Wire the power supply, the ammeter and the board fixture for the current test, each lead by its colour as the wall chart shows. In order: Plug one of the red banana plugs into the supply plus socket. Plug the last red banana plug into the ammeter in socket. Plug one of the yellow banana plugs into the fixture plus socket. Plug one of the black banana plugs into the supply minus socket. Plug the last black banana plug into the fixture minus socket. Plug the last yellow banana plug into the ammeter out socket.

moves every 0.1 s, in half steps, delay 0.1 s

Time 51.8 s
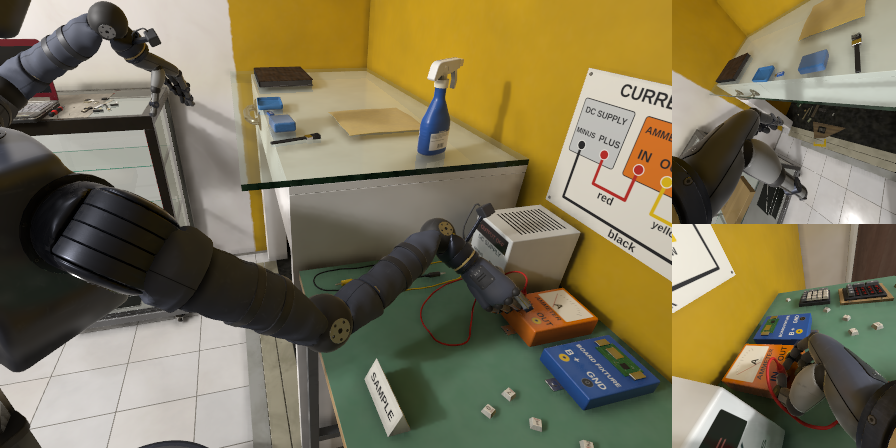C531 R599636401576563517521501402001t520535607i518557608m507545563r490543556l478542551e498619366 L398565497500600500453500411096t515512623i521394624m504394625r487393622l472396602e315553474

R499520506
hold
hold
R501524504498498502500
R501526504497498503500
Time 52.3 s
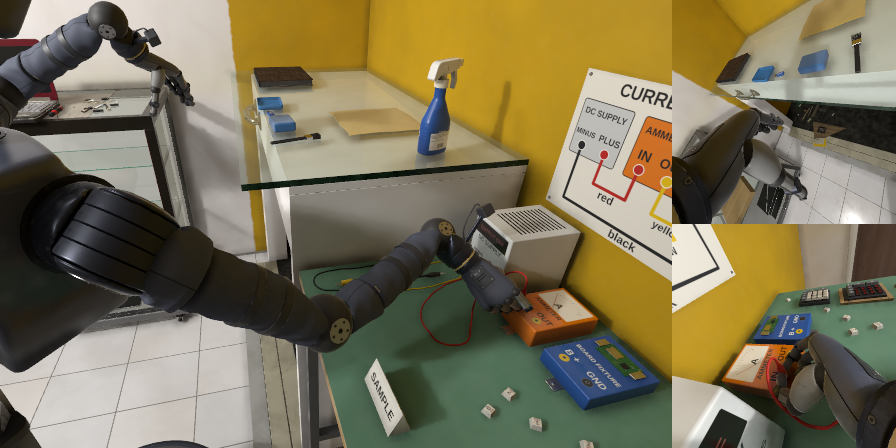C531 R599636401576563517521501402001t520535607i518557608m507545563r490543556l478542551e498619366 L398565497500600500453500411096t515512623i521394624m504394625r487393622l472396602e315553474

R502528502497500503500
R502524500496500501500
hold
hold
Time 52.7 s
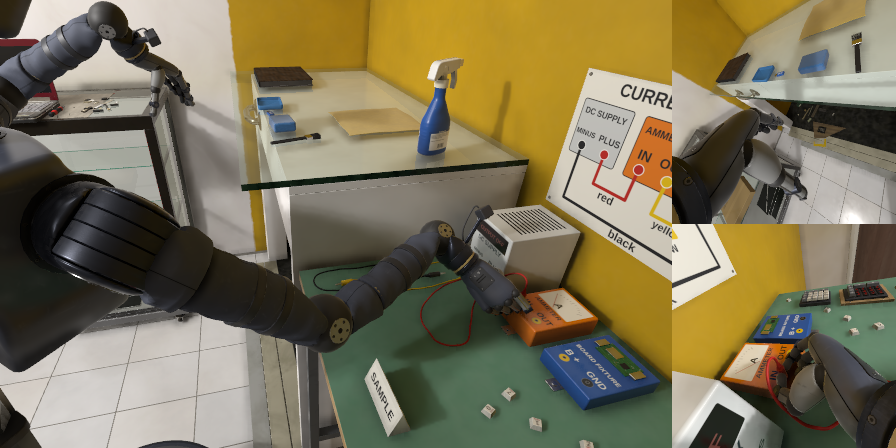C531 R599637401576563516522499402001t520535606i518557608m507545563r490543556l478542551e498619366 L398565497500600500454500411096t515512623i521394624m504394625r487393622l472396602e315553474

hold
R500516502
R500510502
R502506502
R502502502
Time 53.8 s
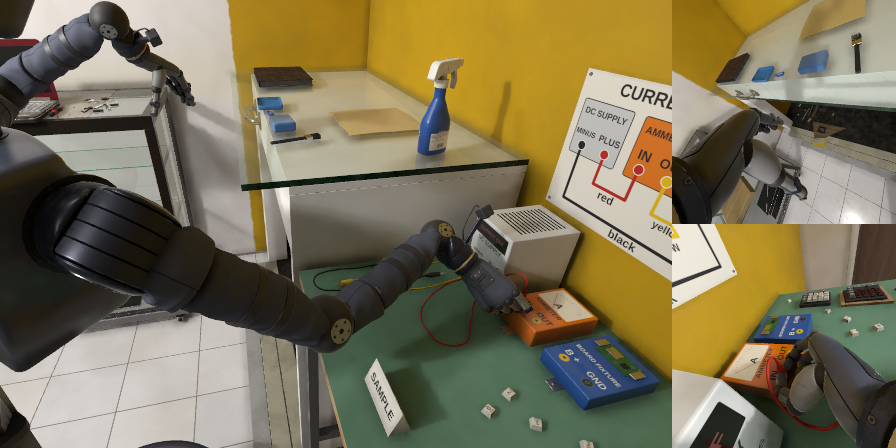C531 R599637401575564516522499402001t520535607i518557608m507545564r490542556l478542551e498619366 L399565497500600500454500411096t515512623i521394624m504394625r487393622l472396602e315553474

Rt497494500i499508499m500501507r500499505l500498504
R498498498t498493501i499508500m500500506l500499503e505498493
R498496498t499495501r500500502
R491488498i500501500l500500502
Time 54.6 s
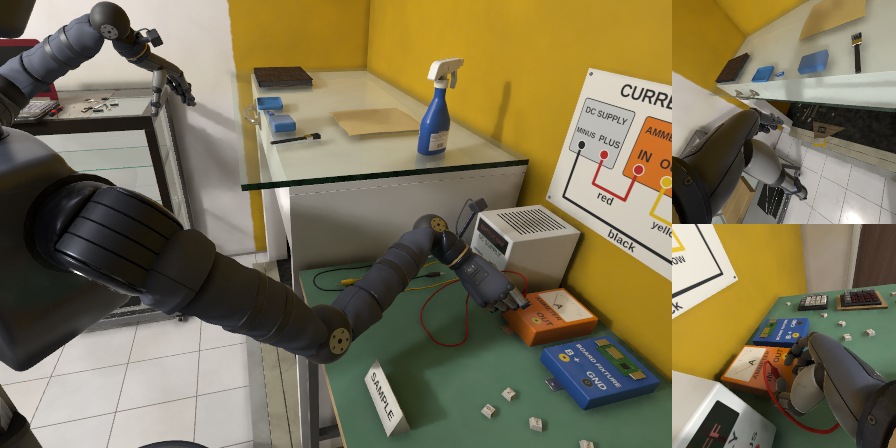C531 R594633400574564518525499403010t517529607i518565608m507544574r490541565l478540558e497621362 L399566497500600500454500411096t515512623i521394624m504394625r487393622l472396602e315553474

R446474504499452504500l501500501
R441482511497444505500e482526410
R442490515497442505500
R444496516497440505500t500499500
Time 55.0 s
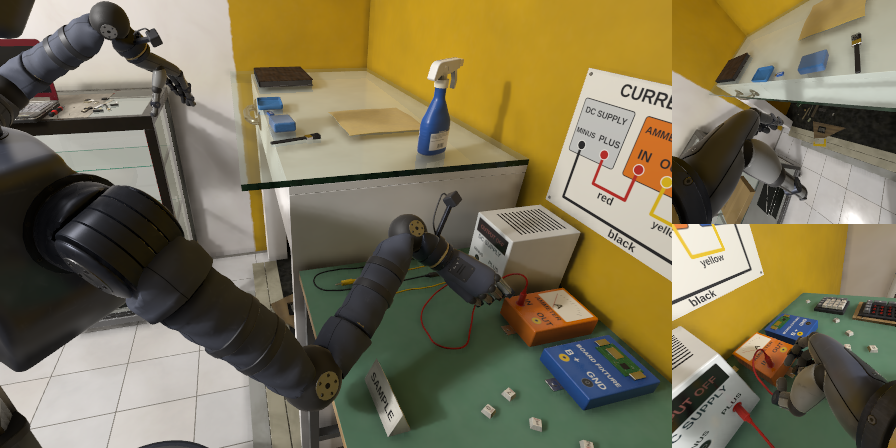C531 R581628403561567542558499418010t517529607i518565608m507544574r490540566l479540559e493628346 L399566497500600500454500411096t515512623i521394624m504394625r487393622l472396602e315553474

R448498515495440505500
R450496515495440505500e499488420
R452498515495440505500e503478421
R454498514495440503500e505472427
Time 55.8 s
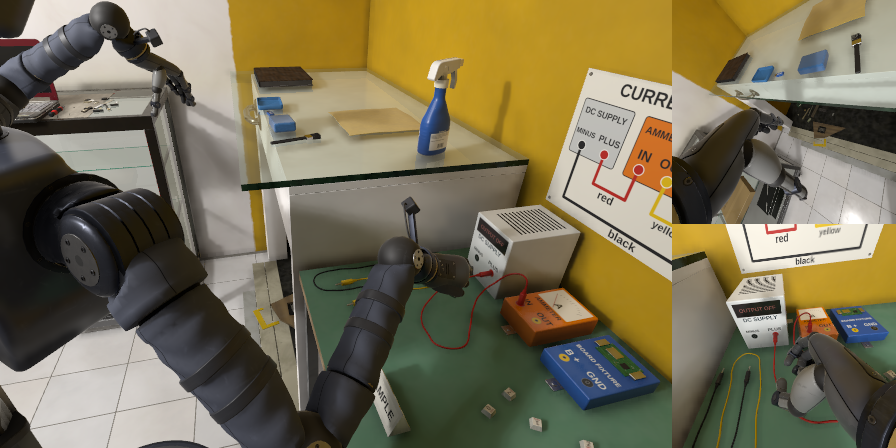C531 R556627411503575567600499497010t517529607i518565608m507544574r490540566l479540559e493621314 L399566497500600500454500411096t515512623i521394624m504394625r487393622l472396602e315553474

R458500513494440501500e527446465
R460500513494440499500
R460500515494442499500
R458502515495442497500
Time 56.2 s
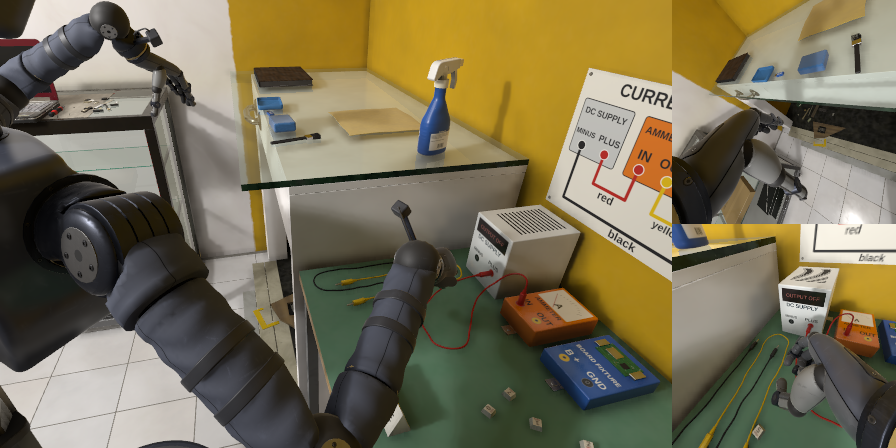C531 R547627413478577559593499536010t517529607i518565608m507544574r490540566l479540559e498609306 L399566497500600500454500411096t515512623i521394624m504394625r487393622l472396602e315553474

R458502515495440497500
R458502515495440497500
R456502516497442497500
R454502516497442497500
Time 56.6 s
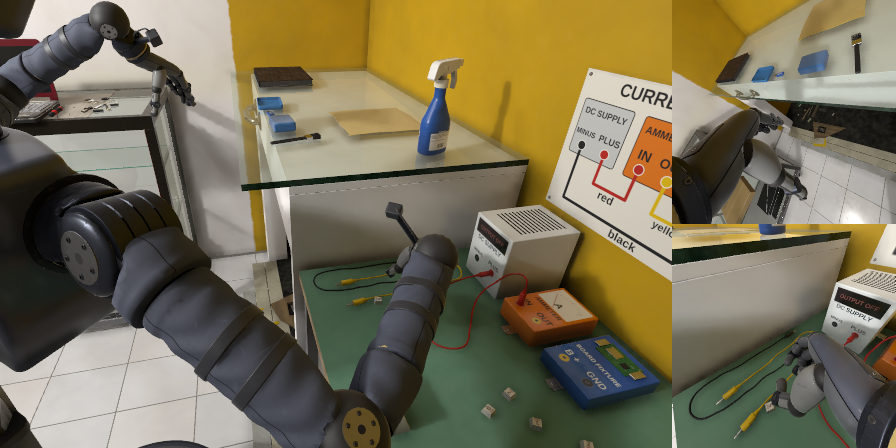C531 R534628417454581538563499577010t517529607i518565608m507544574r490540566l479540559e505601308 L399566497500600500454500411096t515512623i521394624m504394625r487393622l472396602e315553474

R453502518497442495500
R451504519497442495500
R449506519499440494500
R450512523501440494500
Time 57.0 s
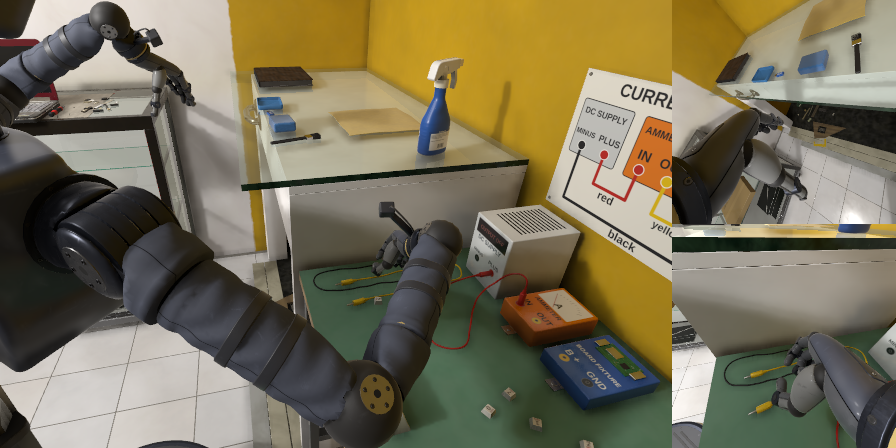C531 R523629420446583513523500597010t517529607i518565608m507544574r490540566l479540559e509602318 L399566497500600500454500411096t515512623i521394624m504394625r487393622l472396602e315553474

R451520527499442494500
R460534531499444494500
R470544533501450494500
R482542529501464496500
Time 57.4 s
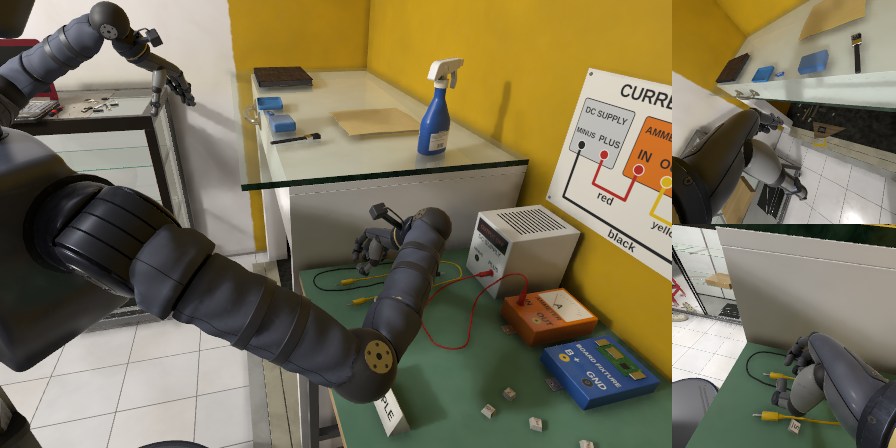C531 R513635425449586489479500598010t517529607i518565608m507544574r490540566l479540559e511607335 L399566497500600500454500411096t515512623i521394624m504394625r487393622l472396602e315553474

R491534523502480498500
R496520511502492498500
hold
R500500500
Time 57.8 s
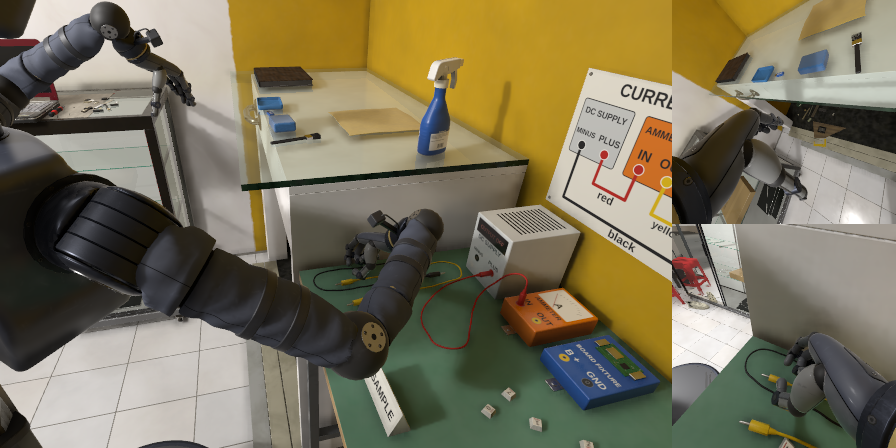C531 R511641429453587483465500594010t517529607i518565608m507544574r490540566l479540559e509609346 L399566497500600500454500411096t515512623i521394624m504394625r487393622l472396602e315553474

hold
R500502500
R495512497
R489524494498502500500
R489530494
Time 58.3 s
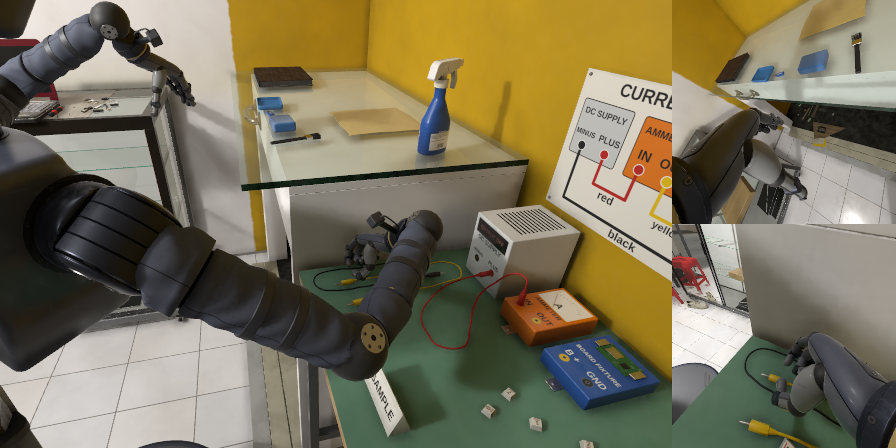C531 R511642429453587483465500594010t517529607i518565608m507544574r490540566l479540559e509610346 L399566497500600500454500411096t515512623i521394624m504394625r487393622l472396602e315553474

R493532497
R496530499
R498524500
R500516500
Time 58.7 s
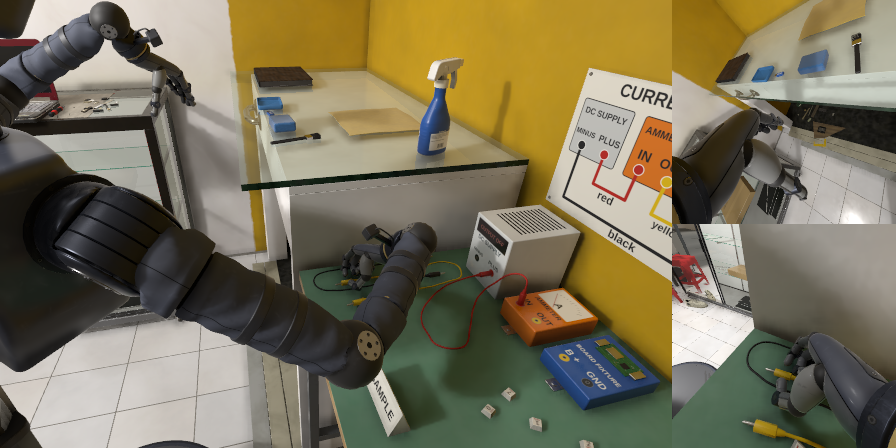C531 R509649428453586483466501594010t517529607i518565608m507544574r490540566l479540559e507612345 L399566497500600500454500411096t515512623i521394624m504394625r487393622l472396602e315553474

R500510500
Rt499500500
R498508500
Rt498500501
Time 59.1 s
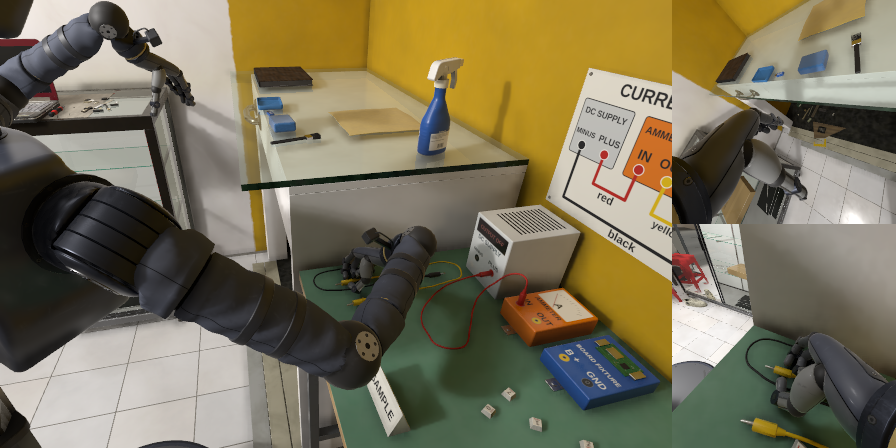C531 R509651428453587483466501594010t519529605i518565608m507544574r490540566l479540559e507613345 L399566497500600500454500411096t515512623i521394624m504394625r487393622l472396602e315553474

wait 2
R498510500
Rt497500502
R498510500
hold
R498512500
Rt496500502
hold
R498514500
hold
R498516500t495499502
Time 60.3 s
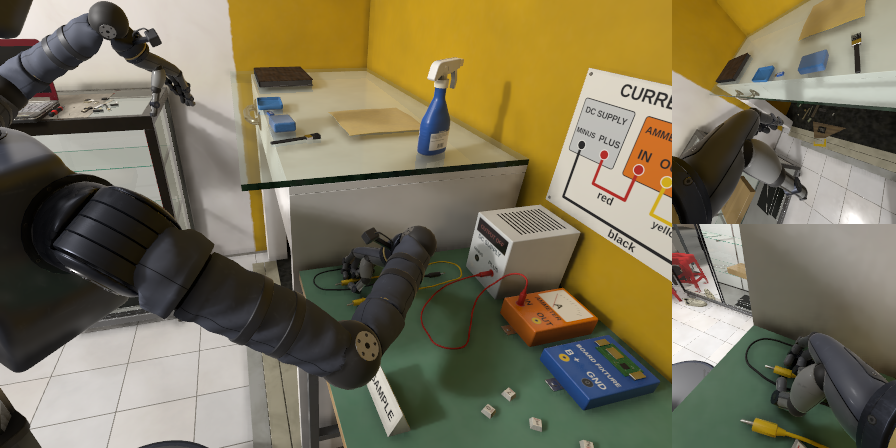C531 R509651428453587483466501594010t518529606i518565608m507544574r490540566l479540559e507613345 L399565497500600500454500411096t515512623i521394624m504394625r487393622l472396602e315553474

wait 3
R498518500
hold
Rt494500502
hold
hold
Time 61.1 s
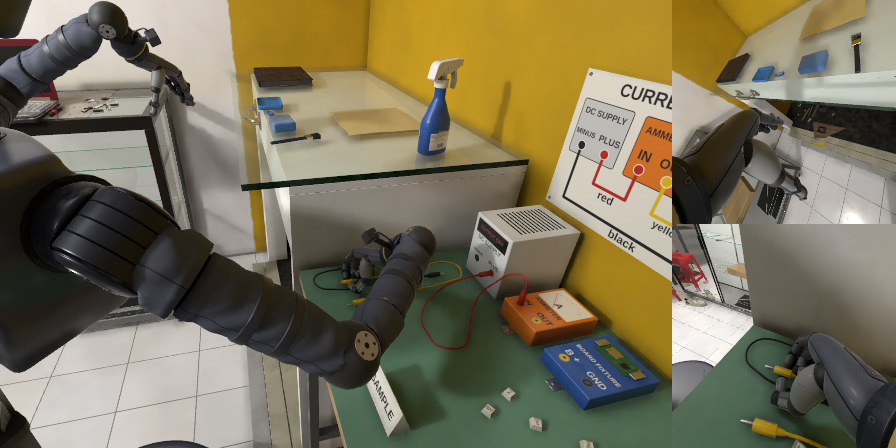C531 R509651428453587483466501594010t518529606i518565608m507544574r490540566l479540559e507613345 L399565497500600500454500411096t515512623i521394624m504394625r487393622l472396602e315553474

Rt498500501i500495500
Rt499500500
Ri500495500
Ri500496501
Ri500496501
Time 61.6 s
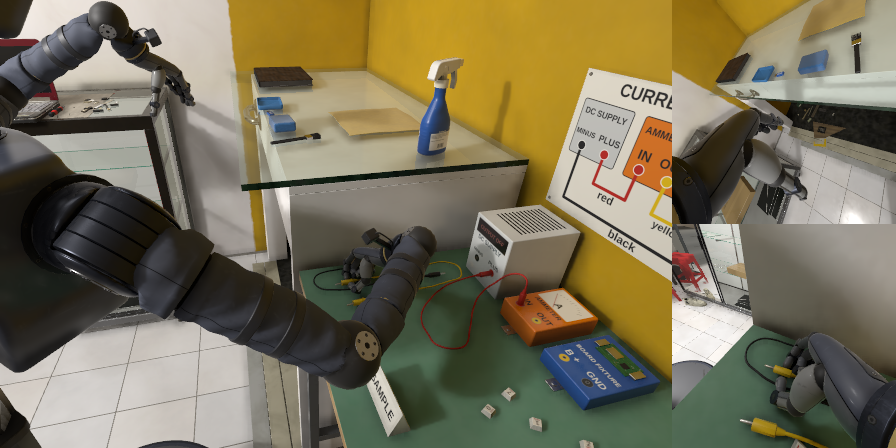C531 R510651428453587483466501594008t520529605i518560607m507544574r490540566l479540559e507613345 L399565497500600500454500411096t515512623i521394624m504394625r487393622l472396602e315553474

Ri501496500
Ri501495500
hold
Ri500496500
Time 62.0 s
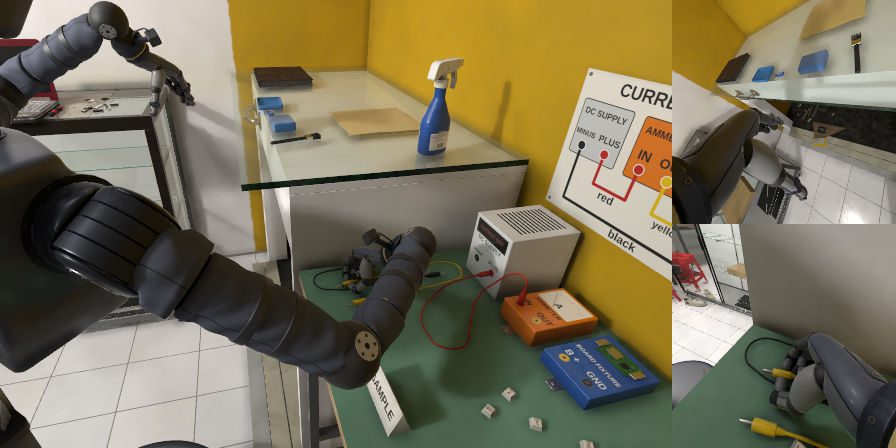C531 R510651428453587483466500594005t520529605i519555607m507544574r490540566l479540559e507613345 L399565497500600500454500411096t515512623i521394624m504394625r487393622l472396602e315553474

Ri499500500
Rt498503500i500498499m500500499r500500499
Rt498506499i501496498m500500497r500500497l500500497
Rt498506499i501495497
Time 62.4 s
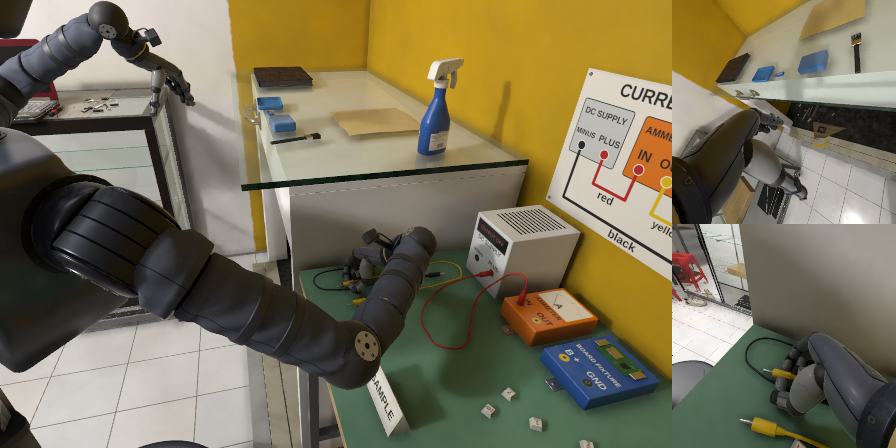C531 R510651428453587483466501594003t520530605i519554607m507544573r490540565l479540559e507613345 L399565497500600500454500411096t515512623i521394624m504394625r487393622l472396602e315553474

R496516501t498505499i501494498m500500497r500500497l501500497
Rt498505498m500500497r500500497l501501498
Ri501493497m500500497l501501498
Ri501492497m500500497r500500497l500500498
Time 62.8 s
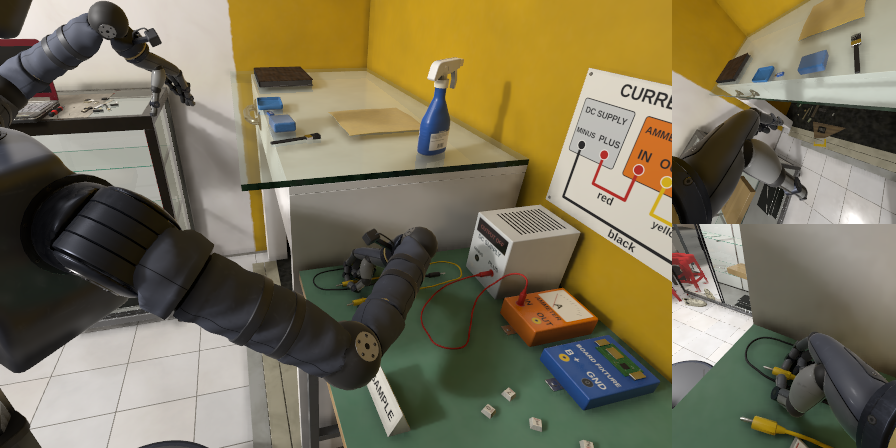C531 R510651428453587483466500594001t521533606i519555608m507544569r490540561l479540555e507613345 L399565497500600500453500411096t515512623i521394624m504394625r487393622l472396602e315553474

hold
Rt498505498m500500497r500501497l500500498
hold
R496506501t498509496i502488494m500501498l500501499
R502484500t499515492i504484490r500502499l500501499
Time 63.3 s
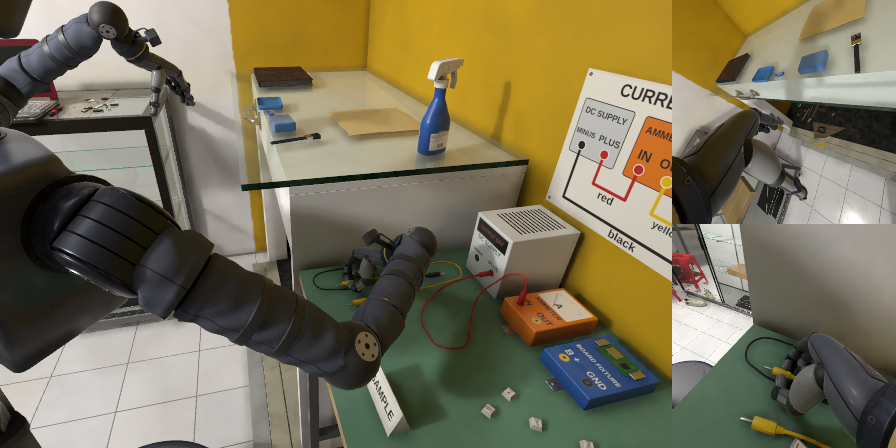C531 R510651428453587483466500594001t521533606i519554608m507544565r490540558l479540553e507613345 L399565497500600500454500411096t515512623i521394624m504394625r487393622l472396602e315553474

R510458498502500500500t499517490i504482487m500501498
R524440497503502495500t500516491i503482488r500501499
R538434498503506487500t499511494i503486492r500501499l500501499
R551430499506508482500t499508496i502489494m500500499
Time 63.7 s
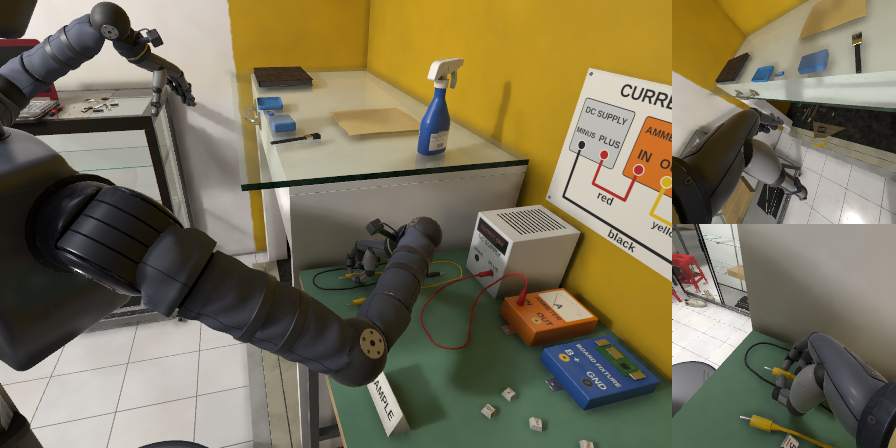C531 R512643428454588484467500594001t519533607i519554609m507545563r490542557l478541552e509610344 L399566498500600500454500411096t515512623i521394624m504394625r487393622l472396602e315553474

R560430501508508480500t499508495
R562430503507508476500
R562430503507508474500
R562430501506510472500
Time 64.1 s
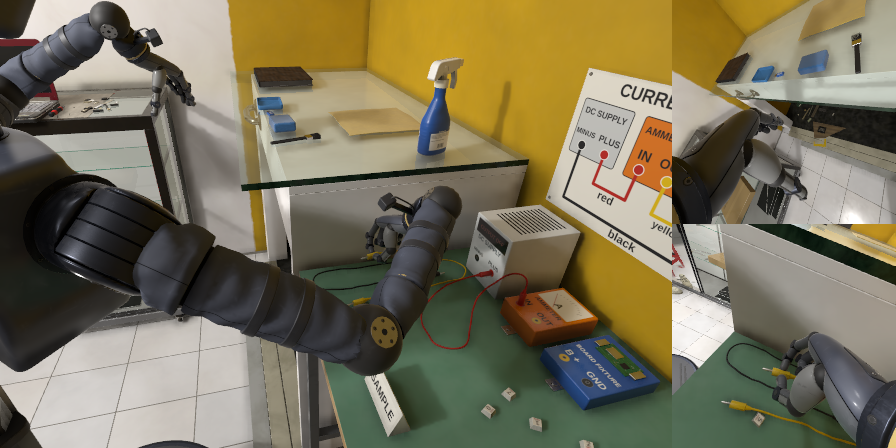C531 R526628428468594491473500596001t519533607i521554610m507545562r490543556l478542551e514602343 L399566497500600500454500411096t515512623i521394624m504394625r487393622l472396602e315553474

R562430501506510472500
R562430503506510472500
R560432503506512470500
R562432501505512468500
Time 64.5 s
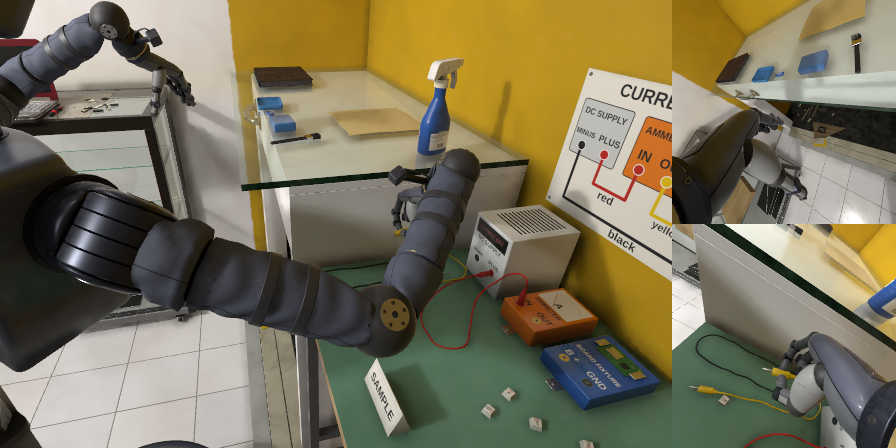C531 R540612429488599497480501598001t519533608i521554610m507545562r490543556l478542551e517594344 L399565497500600500454500411096t515512623i521394624m504394625r487393622l472396602e315553474

R562436495505512468500
R567444488505512466500
R570456475505510466500
R573474460503510467500
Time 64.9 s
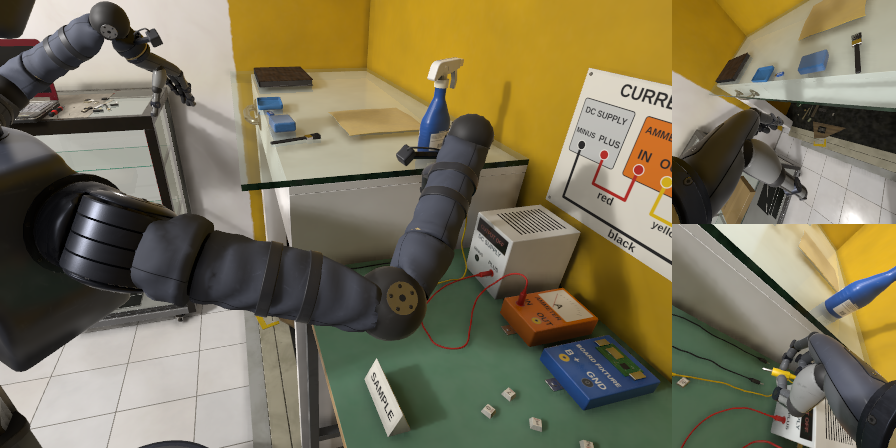C531 R556598428513599501490501599001t519533608i521554610m507545562r490543556l478542551e520587344 L399566497500600500454500411096t515512623i521394624m504394625r487393622l472396602e315553474

R571494448503512467500t501508495
R563516439501512465500
R557528434501512465500
R553534431501512467500e487464403
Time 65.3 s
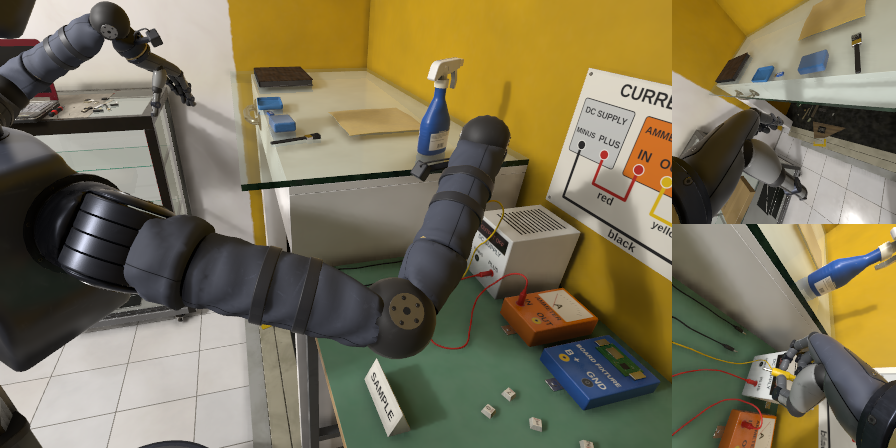C531 R572596417538592500499501600001t519533608i521554610m507545562r490543556l478542551e519584332 L399566497500600500454500411096t515512623i521394624m504394625r487393622l472396602e315553474

R549538432499512467500e483442401
R545538435497512468500e483398414
R546538437497510468500
R547538435498510470500t501510494i501487491
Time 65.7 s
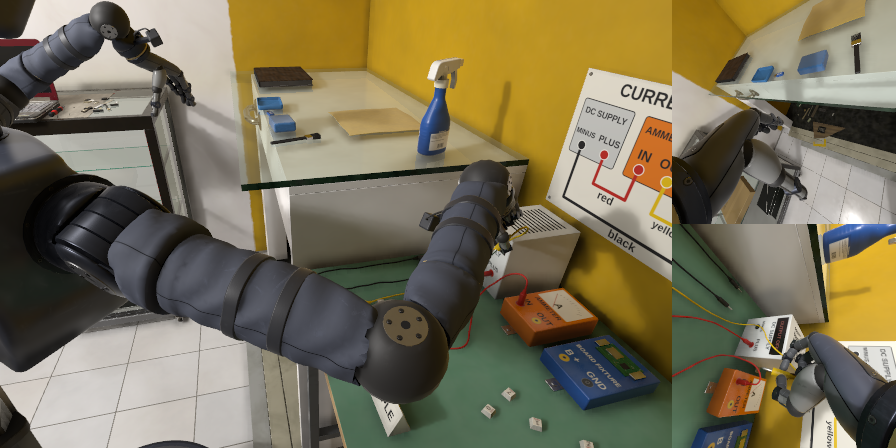C531 R584604401560580494508501600001t519533607i521554610m507545562r490543556l478542551e516570312 L399566497500600500453500411096t515512623i521394624m504394625r487393622l472396602e315553474

R547542435498510472500t501512493i501486490
R551542432498510472500t501508495i501489493
R550542430496510472500i502490494
R551542432496510474500
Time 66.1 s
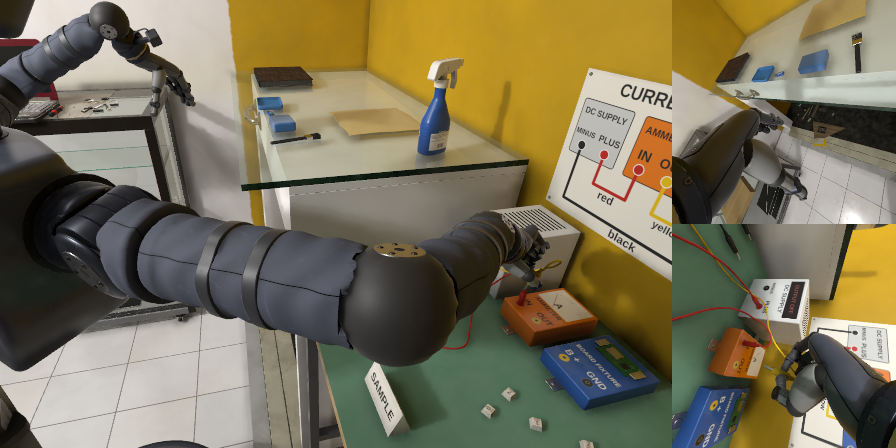C531 R594611388574566488515501599001t520533607i519554609m507545562r490543556l478542551e513554307 L399566497500600500454500411096t515512623i521394624m504394625r487393622l472396602e315553474

R546544437495508477500
R536550449495506478500t500509495i500488492
R525552466497506484500t500508495i500489492
R515546483498504490500
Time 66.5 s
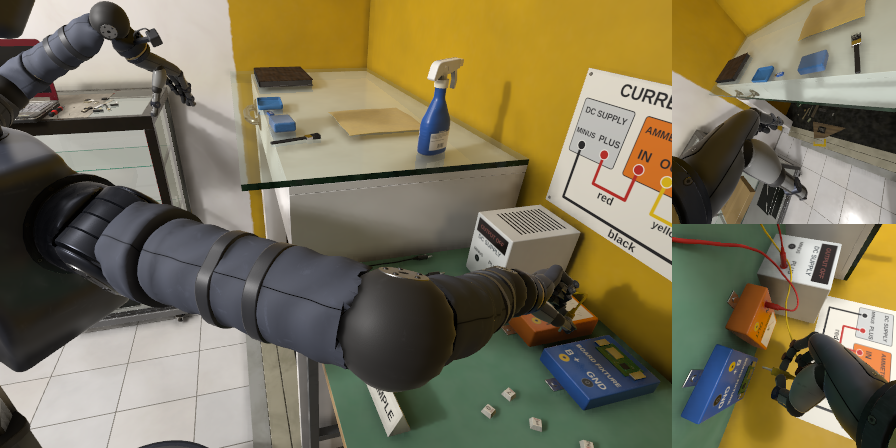C531 R606622372585549481522500598001t520533607i521554610m507545562r490543556l478542551e513559306 L399566497500600500454500411096t515512623i521394624m504394625r487393622l472396602e315553474

R505540493i501490493
R500532498i502490494
R500522500
R500510500i499488492
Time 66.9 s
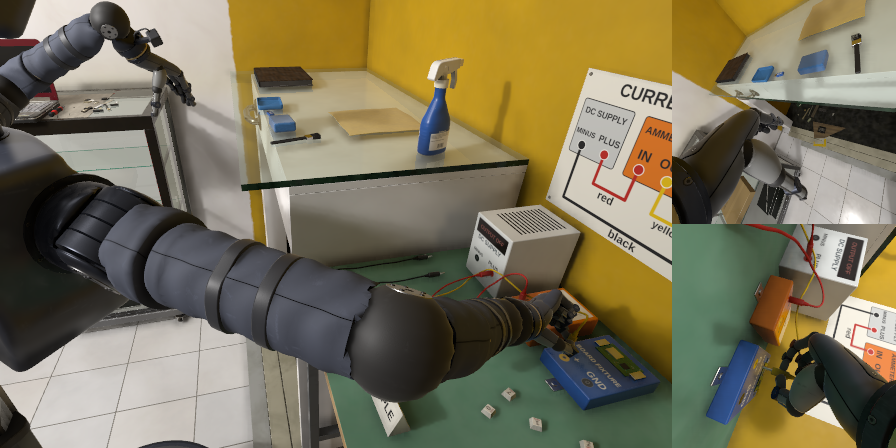C531 R608631369587545479524500597001t521533607i522554610m507545562r490543556l478542551e514565308 L399566497500600500454500411096t515512623i521394624m504394625r487393622l472396602e315553474

hold
hold
Ri502490494
hold
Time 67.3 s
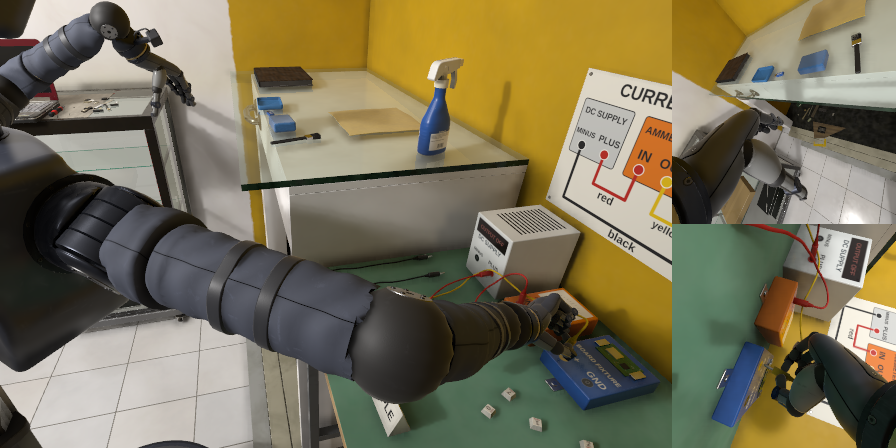C531 R608633369587545479524500597001t520533607i519554609m507545562r490543556l478542551e515565308 L399566497500600500454500411096t515512623i521394624m504394625r487393622l472396602e315553474

R500500500491500496500
R502502500479500490500
R500506502484500493500
R500504502
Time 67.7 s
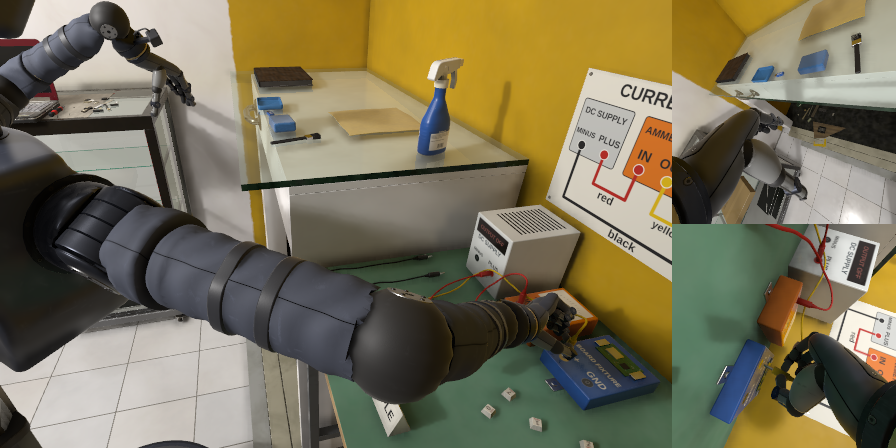C531 R608633369588541475524507597001t520533607i519554609m507545562r490543556l478542551e515566309 L399566497500600500454500411096t515512623i521394624m504394625r487393622l472396602e315553474

R500506500500500498500
R500508500
hold
R500504500t500508496i503489493
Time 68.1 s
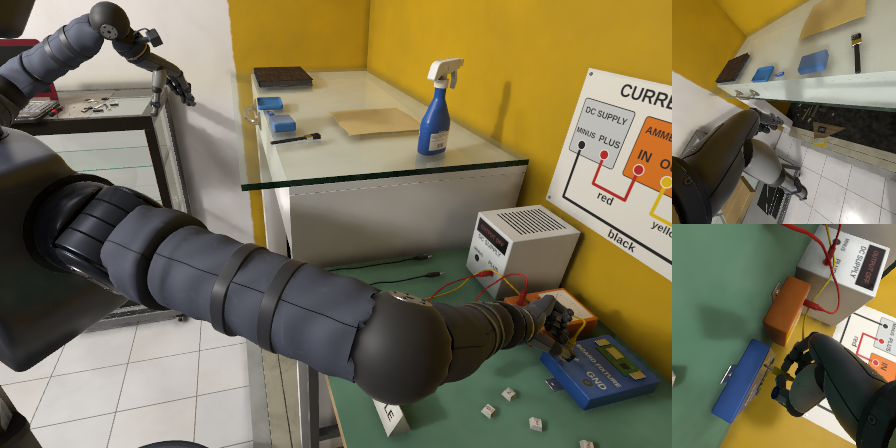C531 R608634369589538474524509597001t520533607i519554609m507545562r490543556l478542551e515568309 L399566497500600500454500411096t515512623i521394624m504394625r487393622l472396602e315553474

hold
Rt500509495i503488492
Rt500512494i503486491
R500500500t501514492i504484489
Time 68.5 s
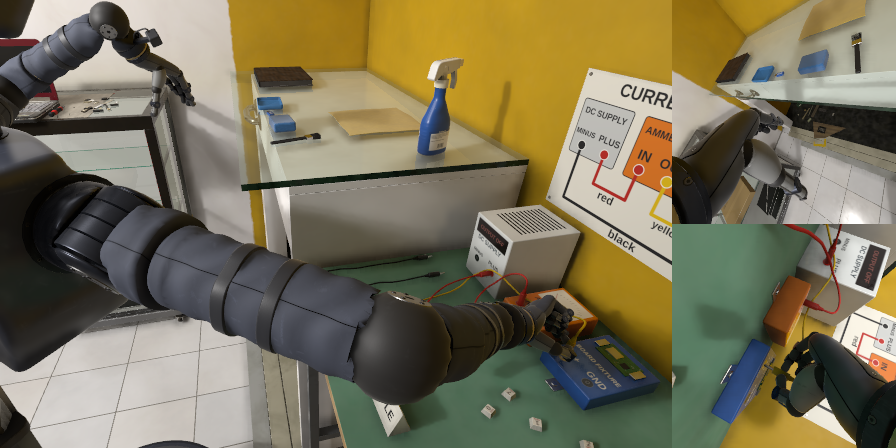C531 R608634369589538474524509597001t520533607i519554609m507545562r490543556l478542551e515568309 L399566497500600500454500411096t515512623i521394624m504394625r487393622l472396602e315553474

R500498500t501516491i504483488
R500498500499500496500
R502498500498500490500t500511494i503487491r499501499
R500500502500500492500t500508495i502490493
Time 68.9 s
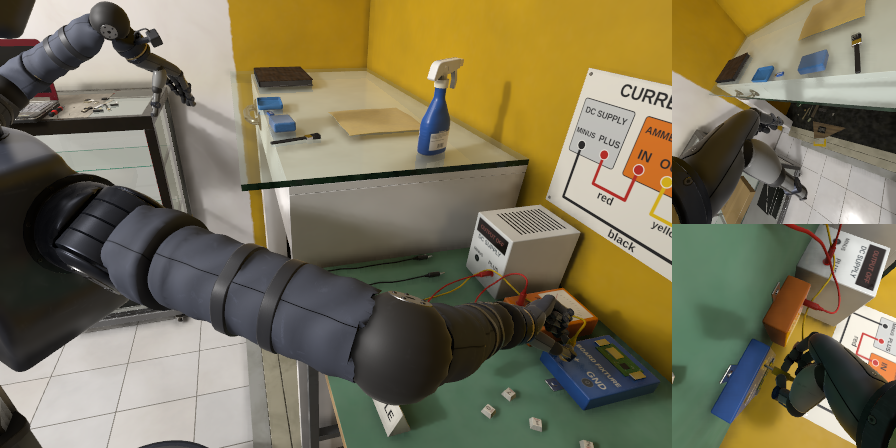C531 R609634369589537474524509597001t520533607i519554609m507545562r490543556l478542551e515568309 L399566497500600500454500411096t515512623i521394624m504394625r487393622l472396602e315553474

R500502500
R500506500500500498500t500508496
R500508500i500488492
Rt500509495i499486491
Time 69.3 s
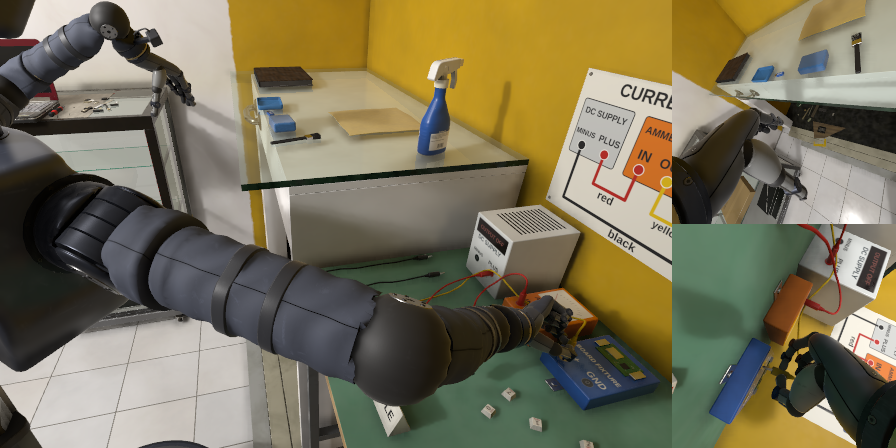C531 R609634370591533474525508597001t520533607i522554610m507545562r489544555l478542551e515569310 L399566497500600500454500411096t515512623i521394624m504394625r487393622l472396602e315553474

R500506500t502512493i501486490
Rt502514492i504485490
Rt502515491i504484488
Rt502518489i504482486
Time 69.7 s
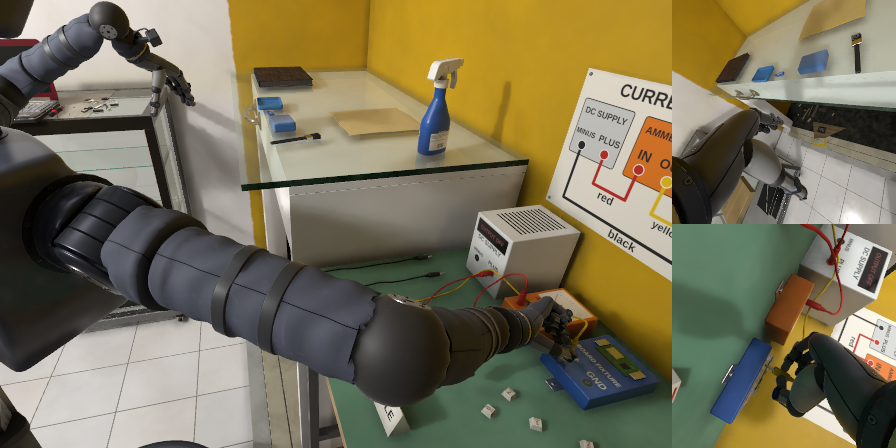C531 R609634369591533474525508597001t519533607i519554609m507545562r489544555l478542551e515569310 L399566497500600500454500411096t515512623i521394624m504394625r487393622l472396602e315553474

R498504500
R498500500
R498500502498500492500
R498500502498500482500t502517490i504482487
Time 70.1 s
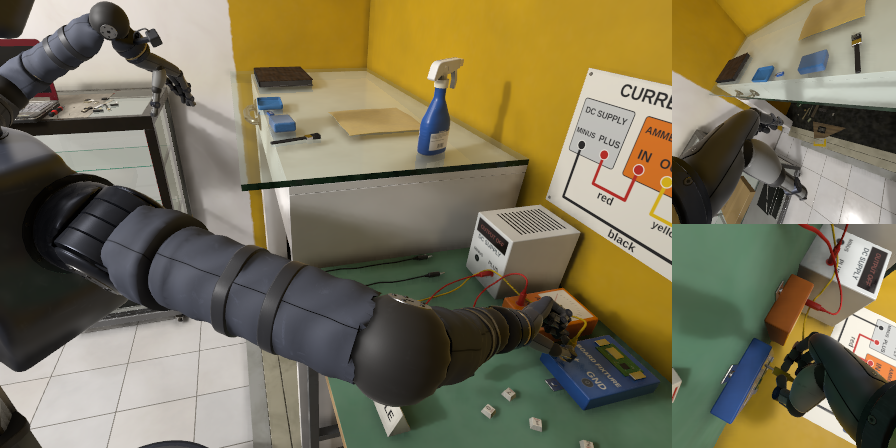C531 R609634369591533474525508597001t519533607i519554609m507545562r489544555l478542551e515569310 L399566497500600500454500411096t515512623i521394624m504394625r487393622l472396602e315553474

R498502502499500486500t501513493i503485490
R498502502501500494500
R500504500t501509495i502490493
R500508498t501508495
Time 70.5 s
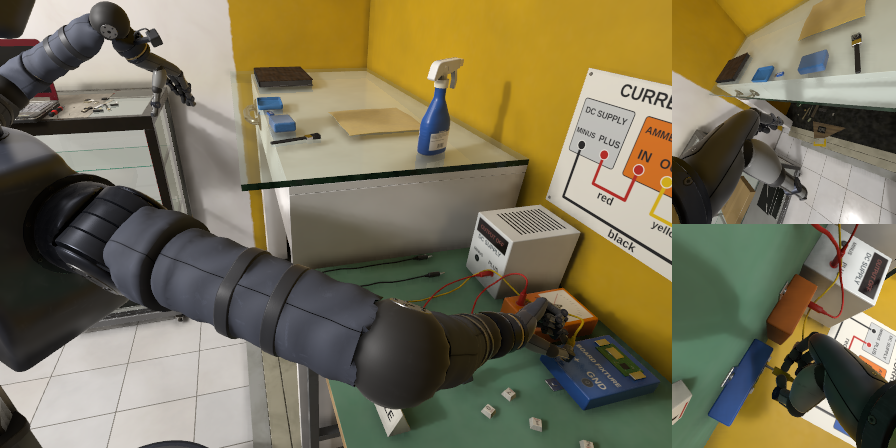C531 R608634370593525474525506597001t519533607i519554609m507545562r489544555l478542551e515571310 L399566497500600500454500411096t515512623i521394624m504394625r487393622l472396602e315553474

Rt501509495i502489493
R498506498t501511494i501486490
Rt501512493i502485490
Rt501514492i503484489
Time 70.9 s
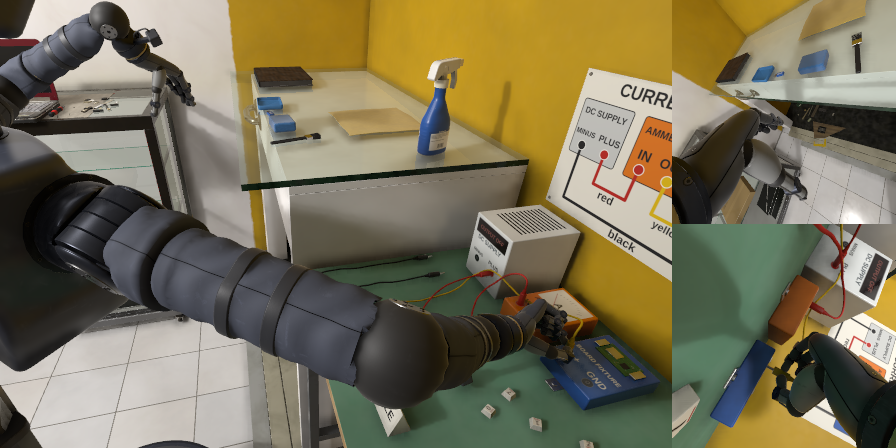C531 R608635370593525474525506597001t520533607i519554609m507545562r489544555l478542551e515572311 L399566497500600500454500411096t515512623i521394624m504394625r487393622l472396602e315553474

Rt501516491i504483488
Rt501517489i504481486
R500506500501500504500
R500508500502500510500
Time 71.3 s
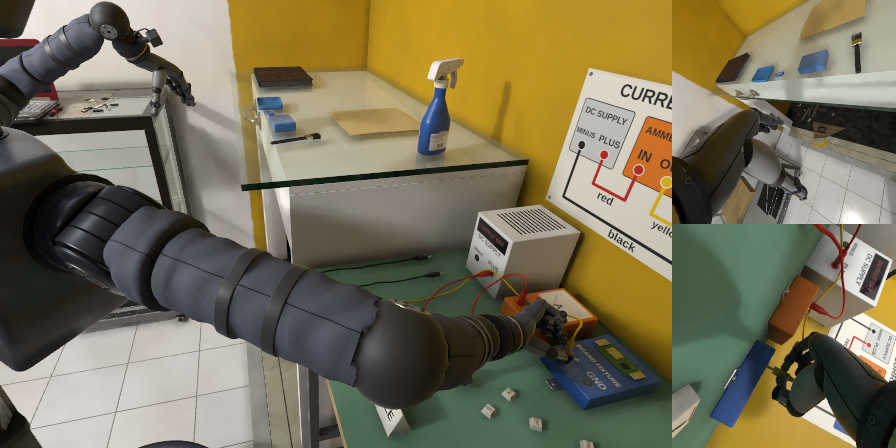C531 R608635370593525474525506597001t520533607i519554609m507545562r489544555l478542551e515572311 L399566497500600500454500411096t515512623i521394624m504394625r487393622l472396602e315553474

R502510500504502518500
R502512500505502523500
R500510500505500522500
R498506500504500518500
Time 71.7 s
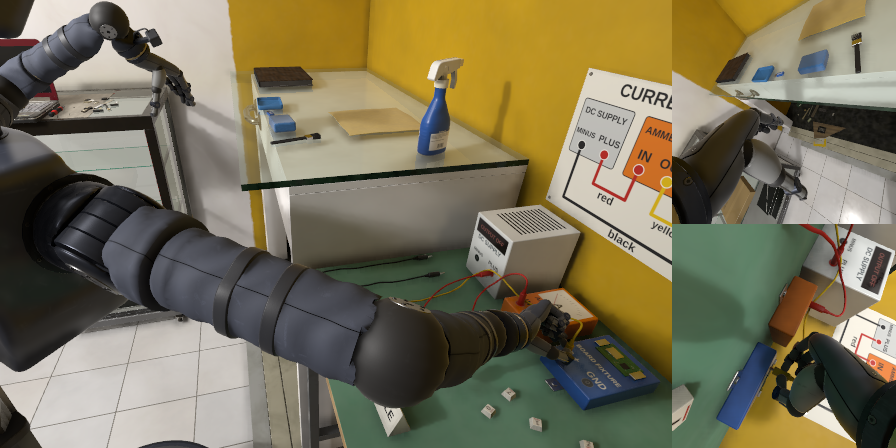C531 R609636370590536474526506596001t519533607i519554610m507545562r489544555l478542551e515571310 L399566497500600500454500411096t515512623i521394624m504394625r487393622l472396602e315553474

hold
R498506500501500504500
hold
hold
